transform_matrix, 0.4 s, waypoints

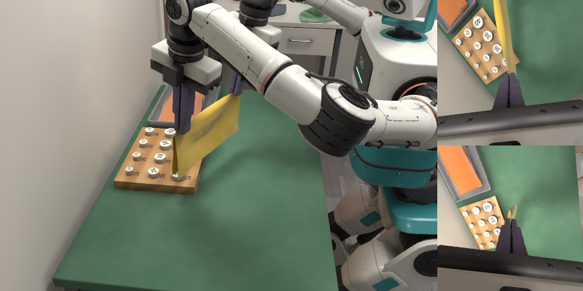R 441 85 1042, 19 0 -98, -89 42 -17, 2. L 530 270 1040, 12 -14 -98, -89 43 -17, 2. Base. Camera 351 973 1468, 12 -83 -55, -99 -15 0
right matrix: -0.416 -0.890 0.189 0.441 -0.906 0.423 -0.001 0.085 -0.079 -0.172 -0.982 1.042; gripper: 0.002
left matrix: -0.449 -0.886 0.117 0.530 -0.890 0.433 -0.139 0.270 0.073 -0.166 -0.983 1.040; gripper: 0.002
base: 0.000 0.000 0.000

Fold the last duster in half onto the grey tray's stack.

right matrix: -0.421 -0.887 0.189 0.441 -0.904 0.428 -0.008 0.086 -0.074 -0.174 -0.982 1.041; gripper: 0.000
left matrix: -0.451 -0.885 0.120 0.530 -0.890 0.434 -0.141 0.271 0.072 -0.170 -0.983 1.040
base: 0.000 0.000 -0.137
